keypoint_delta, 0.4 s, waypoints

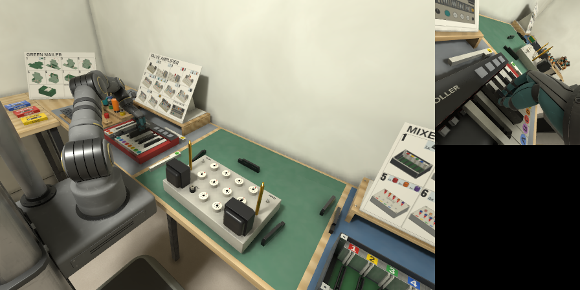R -347 538 929, 4 100 -1, 82 -4 -58, 4, tips 13 33 105, 18 50 106, 3 49 107. Base. Camera 610, 3 56 83, 100 -5 0

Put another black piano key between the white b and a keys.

R500515500503500497496501503t500523490i499490496m501489495 B500500500
